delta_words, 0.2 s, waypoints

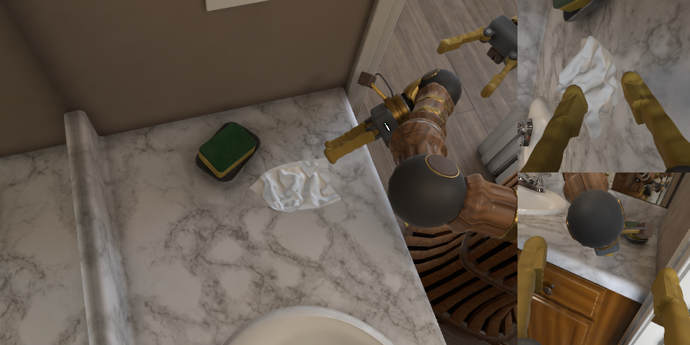R 396 701 539, -83 8 -55, -55 1 84, 100. L 164 793 415, -81 50 -31, 18 70 69, 35. Camera 841, 3 91 42, 100 -3 0

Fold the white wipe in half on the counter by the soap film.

R right 0 tipaway 0 L up 25 tipaway 10 cw 3 open 6
